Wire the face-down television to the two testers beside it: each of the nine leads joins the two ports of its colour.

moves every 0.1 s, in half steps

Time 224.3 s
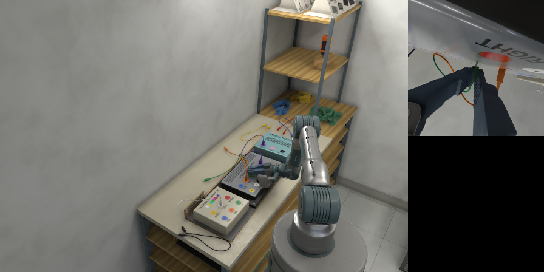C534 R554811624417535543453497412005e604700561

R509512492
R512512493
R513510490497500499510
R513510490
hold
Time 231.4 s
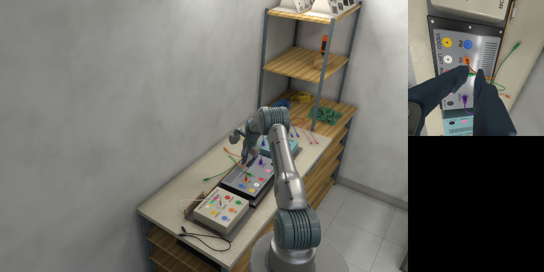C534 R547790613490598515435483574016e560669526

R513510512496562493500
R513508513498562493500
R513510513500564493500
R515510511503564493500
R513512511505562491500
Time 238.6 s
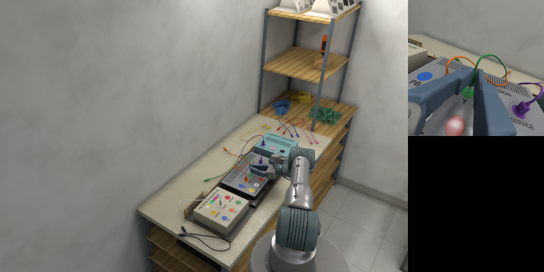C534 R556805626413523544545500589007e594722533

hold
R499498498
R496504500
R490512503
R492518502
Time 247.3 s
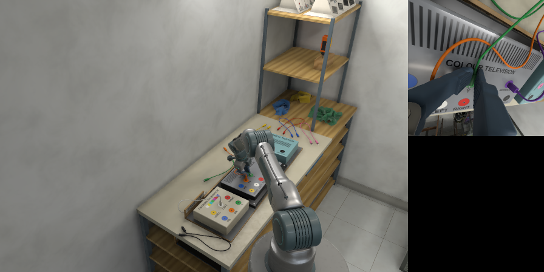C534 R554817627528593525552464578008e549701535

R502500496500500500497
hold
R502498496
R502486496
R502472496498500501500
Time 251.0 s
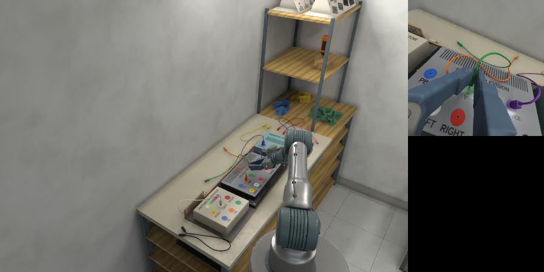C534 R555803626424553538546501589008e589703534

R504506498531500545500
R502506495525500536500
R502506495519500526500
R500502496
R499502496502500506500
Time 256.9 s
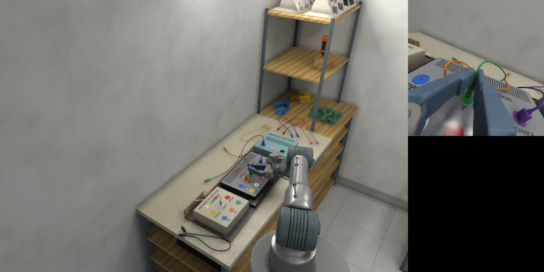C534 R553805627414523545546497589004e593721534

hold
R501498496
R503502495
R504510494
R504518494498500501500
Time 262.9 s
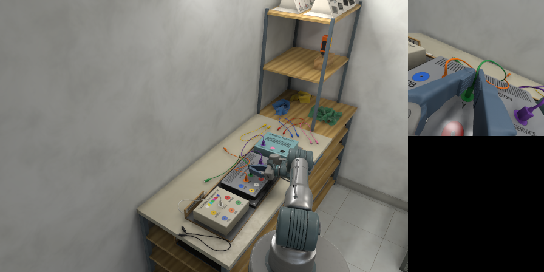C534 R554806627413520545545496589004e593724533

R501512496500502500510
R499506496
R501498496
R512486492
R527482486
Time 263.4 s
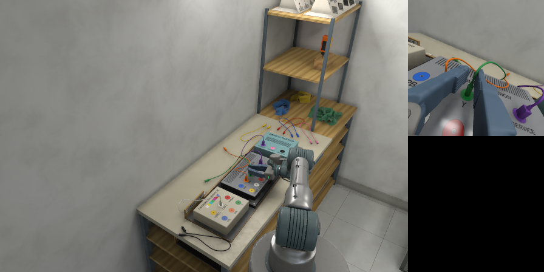C534 R555806626413521546546497589016e594723533

R540474480499496496500
R543466477502492491500
R534462480503482476500
R517468484505474462500
R507470491508468453500
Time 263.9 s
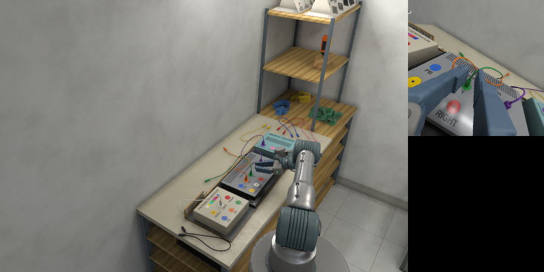C534 R563798622413536535532486594016e598712532

R504476492509466448500
R502474492507466446500
R503474494507466446500
R503474496508466447500
R500476498509466447500
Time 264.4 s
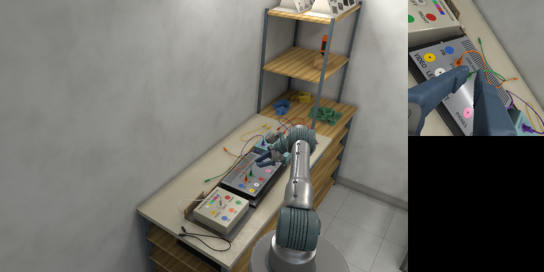C534 R564793621431571515492473596016e591698532

R499474496508466446500
R501474496509468446500
R503472499510468446500
R503468499510468450500
R499448502510474455500
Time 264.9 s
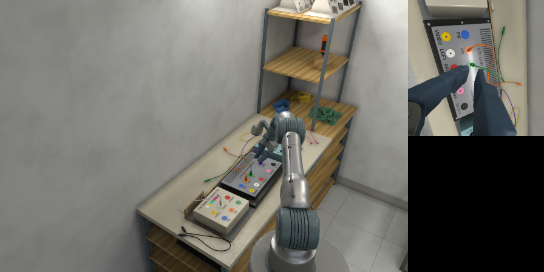C534 R564786622467594507454477586016e578684532

R496430502509484466500
R493416503507496481500
R493422500507506493500
R497450501
R498480499
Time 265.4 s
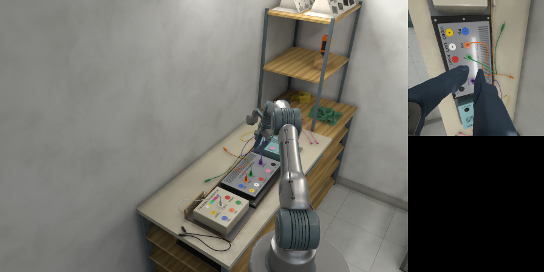C534 R562770623479597512450478584016e572671527

hold
hold
hold
hold
R490478486500496500500
R477460473501488498500
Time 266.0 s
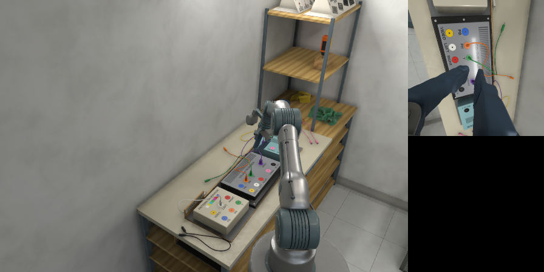C534 R561770622478597511449479584016e571670526

R454446454502472494500
R437446440503458492500
R425456433502446491500
R424468429501440490500
R423478427501436489500
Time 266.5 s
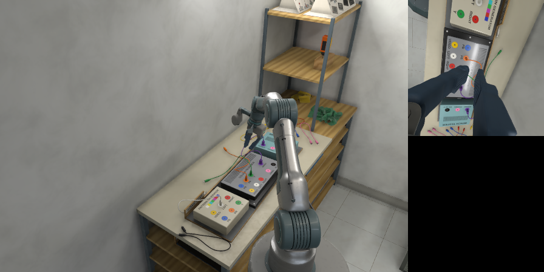C534 R546758608482598506421482558016e562655517

R423482427500434490500
R425486427500434491500
R425488429499436492500
R426490429500436492500
R426490431501434494500
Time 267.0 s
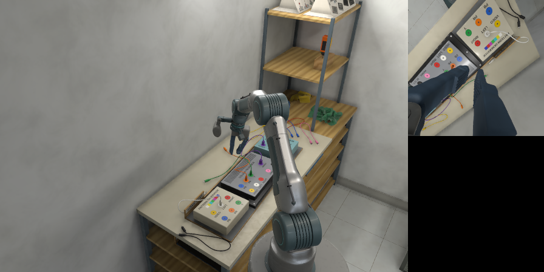C534 R526755591489599499401489504016e551646509

R427492431500434494500
R427494432500436494500
R430496433499438494500
R434496437499440496500
R448496449499450497500
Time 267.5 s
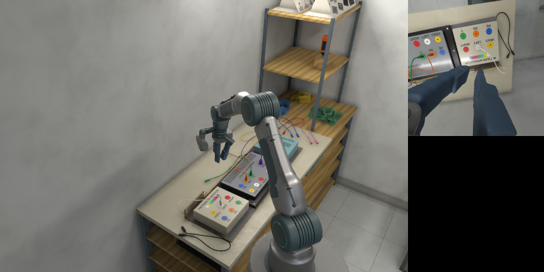C534 R508755574496600495414494450016e541642501

R463496464498464499500
R482496480500482500500
R496496492500494500500
R501496496
hold
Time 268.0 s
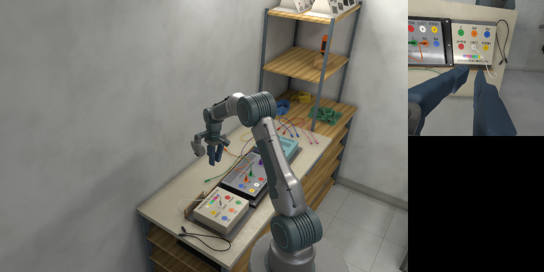C534 R503754569498600494424495436016e538641498

hold
hold
R501498498
hold
R501498498
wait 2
B500499500
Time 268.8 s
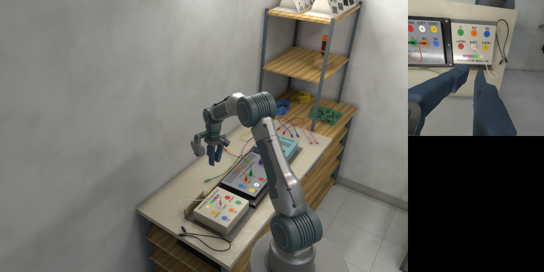C534 R502755570498600494423495436016e538641499

B498495500
B496490500
B494484500
B492479500
B490474500
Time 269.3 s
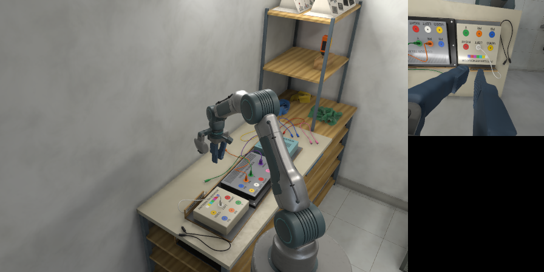C534 R507755576498600494423495436016e542641504

B488469500
B486463499
B484458499
B483454499
B481450500
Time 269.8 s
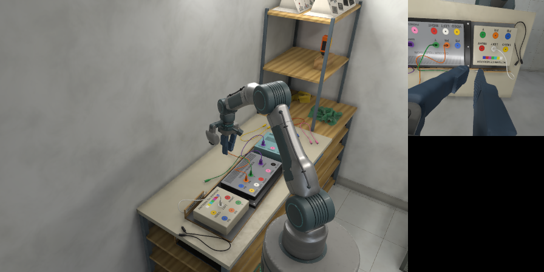C534 R521755593498600494423495436016e555641520

B480446500
B478443500
B477439499
B476436499
B475433499
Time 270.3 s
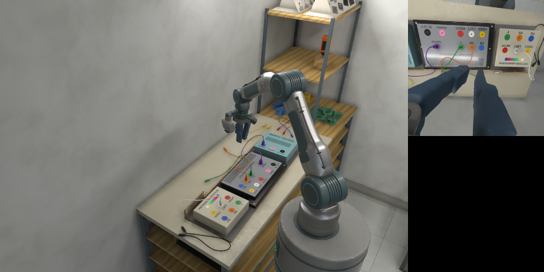C534 R542755619498600494423495436016e574641545

B474431499
B473429499
B472428499
B472427499
B472426500
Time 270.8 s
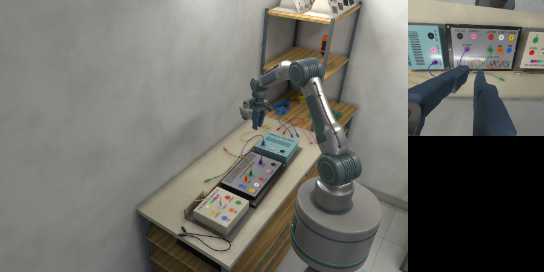C534 R567755650498600494423495437016e599641575

B472426500
B472426499
B472427499
B473428499
B473429499
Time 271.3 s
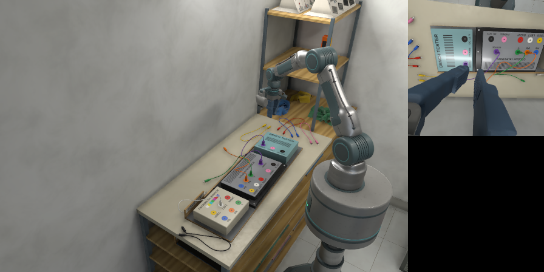C534 R592755681498600494423495437016e624641606

B474431499
B475433500
B476436500
B477439499
B478442499
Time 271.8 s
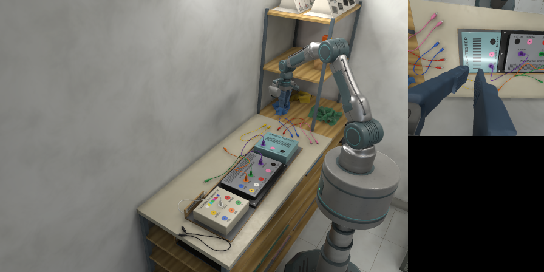C534 R614755709498600494423495437016e647641634

B479446499
B481450500
B483454500
B484458500
B486463499
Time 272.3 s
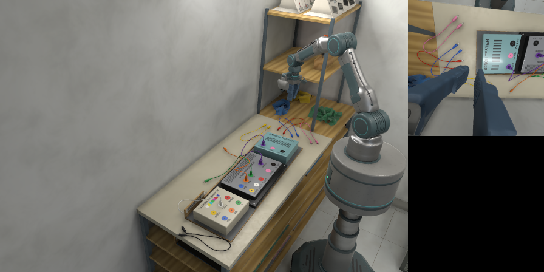C534 R631755729498600494423495437016e664641655

B488469499
B490474500
B492479500
B494484500
B496489500
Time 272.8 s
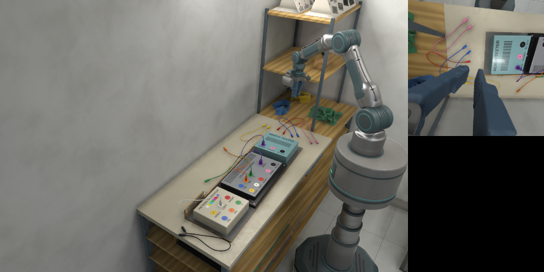C534 R639755738498600494422495437016e673641666

hold
hold
hold
hold
hold
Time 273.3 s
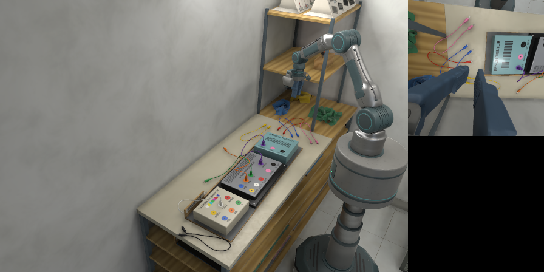C534 R639755739498600494423495437016e673641667

R504510495499490502500
R503524493497480500500
R503536490493464499500
R503542491492452500500
R503546492490442501500
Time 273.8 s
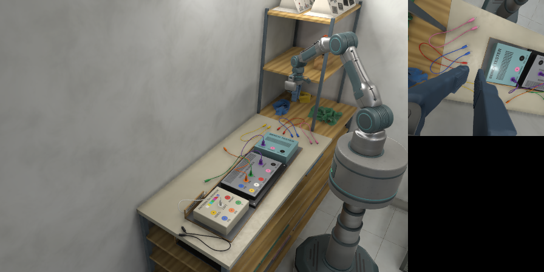C534 R639763738500599489443491418016e672645671

R504546492490440500500
R503544493490438499500
R503546492488438499500
R504546492489438499500
R505546495490438500500
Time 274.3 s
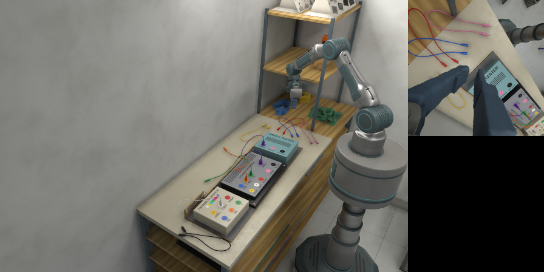C534 R640775736508598481494481402016e667654678

R506544495490438501500
R504544494490438500500
R505546495490438499500
R503546495490438500500
R504546495489440500500
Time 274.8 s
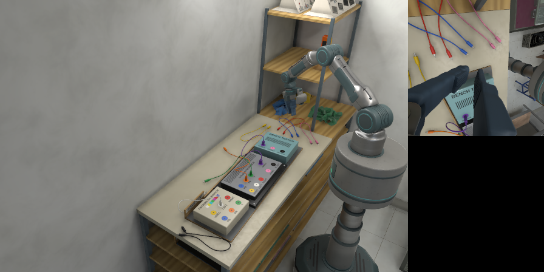C534 R641788736519596479546472416016e662664683

R504544496489440499500
R505544496490438501500
R503546497490438500500
R503546497492438500500
R503546498490438500500
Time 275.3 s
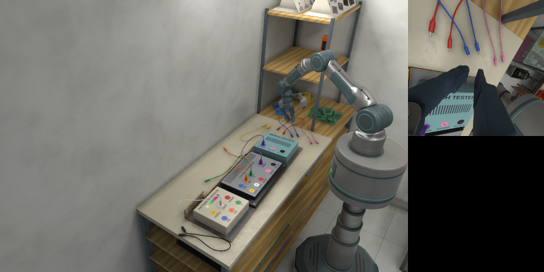C534 R642800736530594483583466456016e657673685

R503544498488438500500
R504546498489440501500
R503552497492446501500
R503560495494452501500
R501558496496468501500
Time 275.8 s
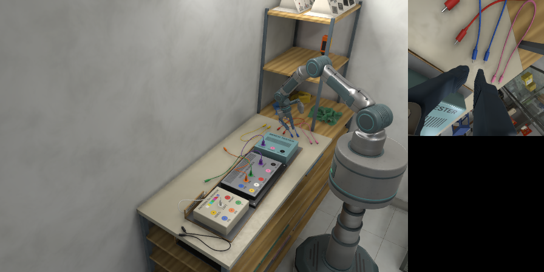C534 R642815735536593491593464502016e652682687

R502550498498482500500
R502528498
hold
hold
hold
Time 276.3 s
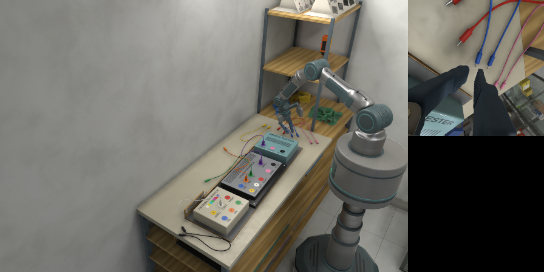C534 R642820735536593492593464507016e651687688

R508508512
R515518529
R523530537502502500500
R523536533
R521538521
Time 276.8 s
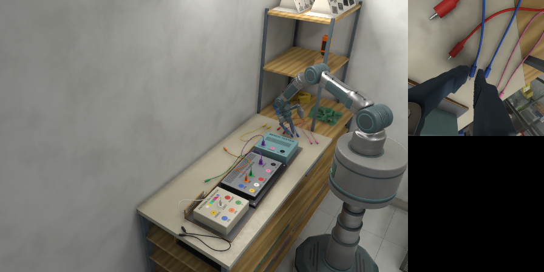C534 R646827743536593492593464506016e653694691

R516532506
R510524498
R506518496
R504510498
hold
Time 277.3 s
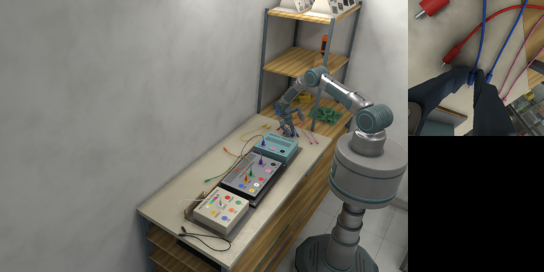C534 R648832743536593493593465506016e654699693

R504504498500500500491
hold
hold
hold
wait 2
R504498496
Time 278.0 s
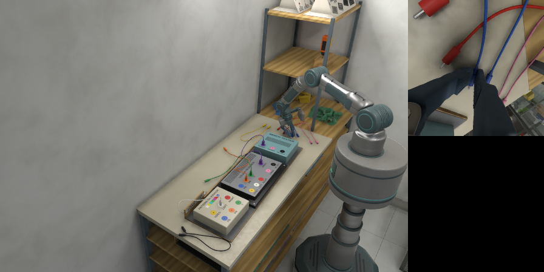C534 R648832743536593493593464506008e654699693

R502490494
R500476492
R498450492
R500430494
R502422500
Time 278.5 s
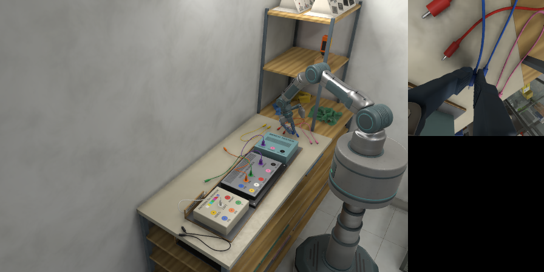C534 R648824742536593493593464506008e655692691

R504430502
R504456502
hold
hold
hold
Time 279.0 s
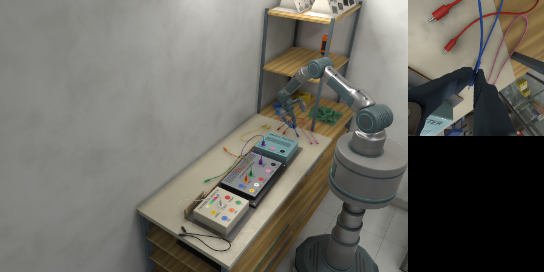C534 R648815743536593492593464506008e656685690

R500470498502500500500
R498438498506498502500
R494400502512496506500
R492378502518496511500
R490360504521496513500
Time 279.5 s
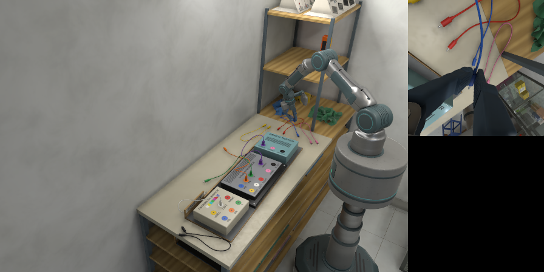C534 R647798744532595500595468505008e658669684

R490354504523494513500
R490354505523494513500
R490354505523494514500
R490354505523494512500
R488352505525494512500
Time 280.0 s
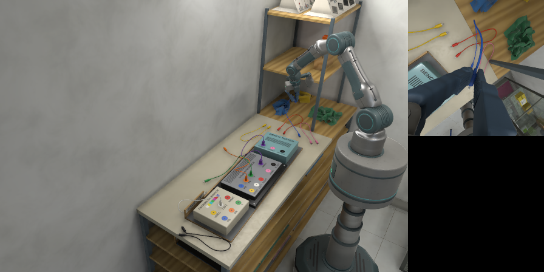C534 R644761746520596522598479505008e668641665

R488354505525494512500
R487354507525494514500
R487354507525494515500
R485352506525494513500
R483352506525494513500
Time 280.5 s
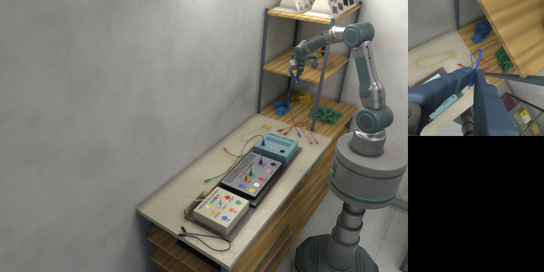C534 R640725748507590543599489507008e678625644

R481352506525494513500
R479354508524494515500
R473356509525492513500
R460366514525494513500
R444386518523494513500
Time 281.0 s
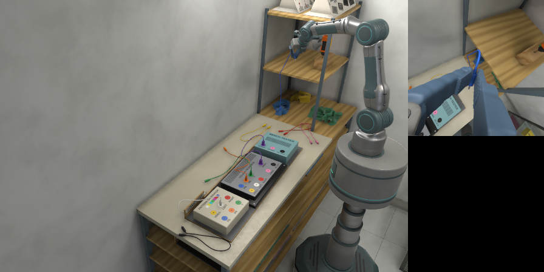C534 R633688751494579562599499511008e685619631

R419428525515496510500
R404470530510498505500
R411504527
R434516518
R469512505
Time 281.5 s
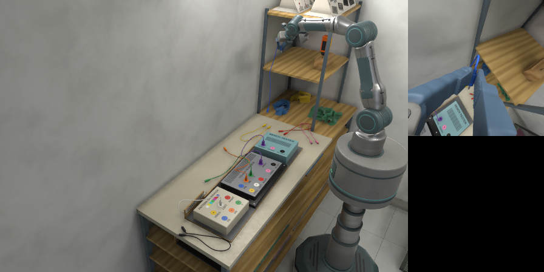C534 R612681758490574567599502513008e676623638

R492502497
R502496496502498502500
hold
hold
hold
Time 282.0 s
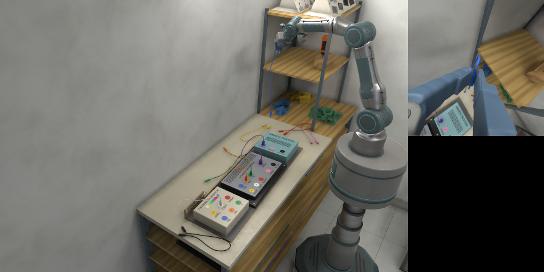C534 R611682758489573567599503513008e675624638

hold
hold
hold
hold
hold
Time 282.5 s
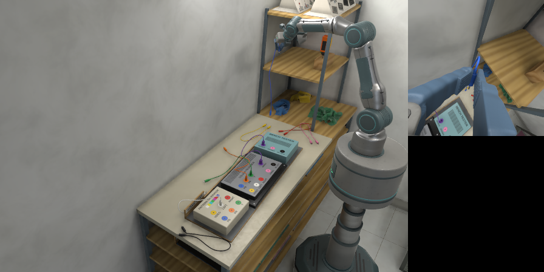C534 R611682758489573567599503513008e675623638

hold
hold
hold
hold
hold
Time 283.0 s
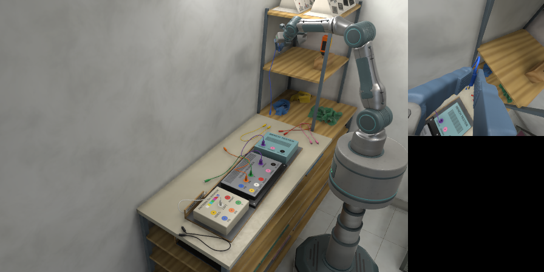C534 R611682758489573567599503513008e675623638

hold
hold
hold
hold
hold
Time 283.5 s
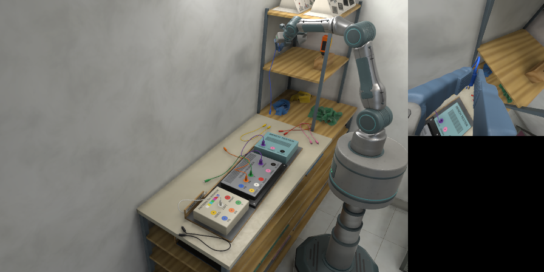C534 R611682758489573567599503513008e675623638

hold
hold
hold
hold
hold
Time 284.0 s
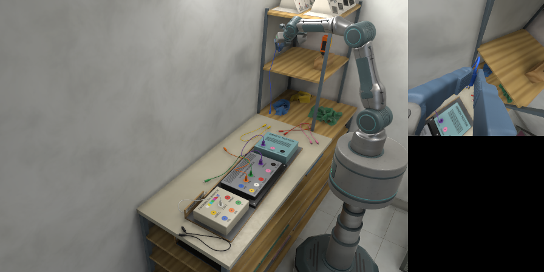C534 R611682758489573567599503513008e675623638

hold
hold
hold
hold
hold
